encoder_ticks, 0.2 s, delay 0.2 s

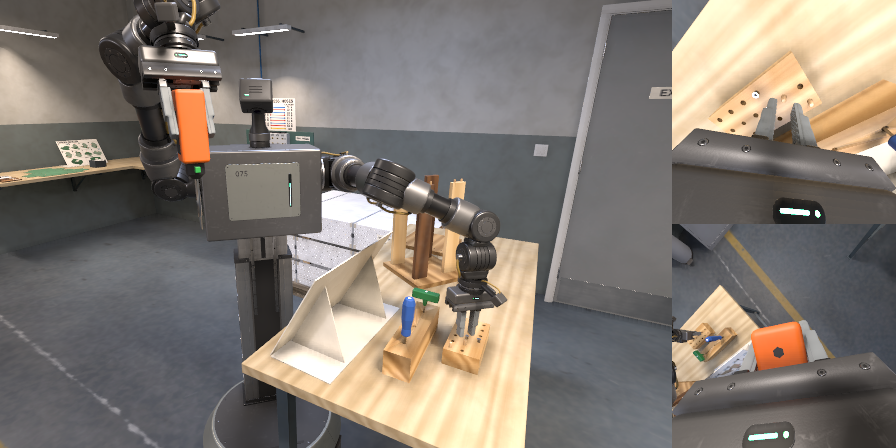R joints 148 5 -125 59 -75 48 127, 614 -143 602, 42 12 -90, 27 -96 0, 42. L joints 98 -4 116 88 64 9 2, 527 464 88, 0 0 -100, -7 -100 0, 21. Torso joints 745. Base. Camera 1234 -88 636, -92 26 -30, 27 96 1
3731,2110,620,2718,1200,2598,3494,42,3158,2001,3371,3048,2781,2146,2074,21,745,0,0,2048

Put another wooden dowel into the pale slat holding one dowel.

3732,2110,620,2718,1199,2599,3494,32,3154,2004,3373,3045,2779,2140,2073,21,745,0,0,2048
